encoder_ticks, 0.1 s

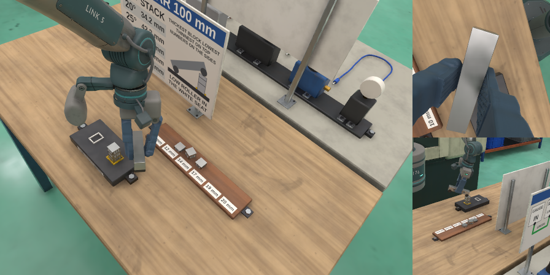R joints 6 46 94 -12 52 -38, 563 -103 142, -23 -14 -96, -64 76 4, 24. Torso joints 320. Camera 246 -391 742, 59 22 -78, 49 -86 12
2121,2574,3122,1907,2644,1615,24,320

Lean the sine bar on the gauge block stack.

2060,2579,3106,1871,2684,1600,0,320
